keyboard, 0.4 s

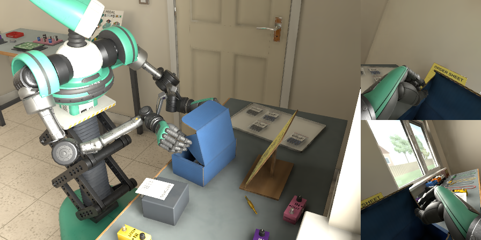R 0 649 987, 86 33 -38, -25 -36 -90, 1, tips 19 40 123, 20 60 127, 4 52 123, -12 53 121, -28 51 109. L 125 641 1131, 51 30 -81, -85 35 -40, 0, tips 20 -36 124, 24 -53 126, 4 -47 123, -12 -54 121, -28 -49 109. Base. Camera 1598, -2 49 87, 100 4 0

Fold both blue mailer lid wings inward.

R> a6 f11 w5 j1 x1 L> a9 f11 w5 thumb 0 1 1
